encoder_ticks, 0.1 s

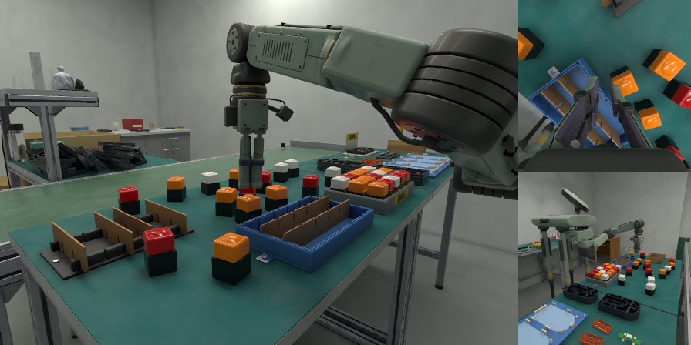R joints -93 107 70 104 -110 -105 -73, 580 283 111, -1 3 -100, 84 -55 -3, 17. Torso joints 521. Base. Camera 189 688 241, 65 -73 -21, -74 -67 0
992,3265,2846,3229,796,848,1218,17,521,0,0,2048

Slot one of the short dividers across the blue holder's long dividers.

1016,3271,2872,3170,810,861,1363,17,522,0,0,2048
